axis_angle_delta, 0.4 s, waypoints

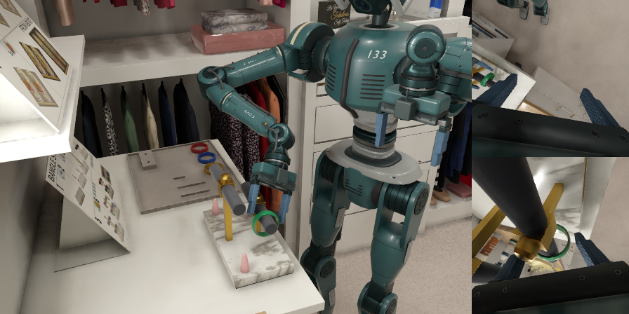R 449 6 113, 61 35 -71, -79 36 -49, 82. L 308 267 338, 0 0 -100, 0 100 0, 110. Base. Camera 1034 617 710, -56 -69 -46, -77 64 -4

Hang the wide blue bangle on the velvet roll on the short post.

right position: -6.0 -6.0 8.1; rotation: -0.34 0.87 -0.36 17.1; gripper: 8.5
left position: 0.0 0.0 0.0
